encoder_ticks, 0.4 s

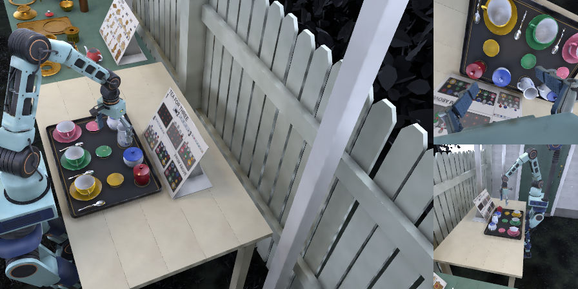R joints -48 24 -20 117 12 41 -15, 392 214 210, 0 0 -100, -57 82 0, 138. Torso joints 401. Base. Camera 133 -1064 1443, 36 61 -70, 90 -43 9
1508,2317,1822,3382,2185,2516,1877,138,401,0,0,2048

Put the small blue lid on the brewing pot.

done
